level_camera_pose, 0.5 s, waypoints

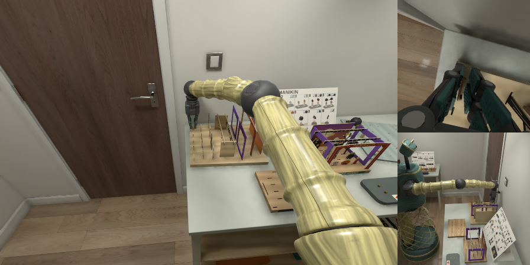R -36 627 886, 0 100 0, 100 0 5, 13. Base. Camera 674, 0 61 79, 100 0 0
R491657472500600500600500505013 B500500500

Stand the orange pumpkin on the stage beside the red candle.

R491657471499600500600501505000
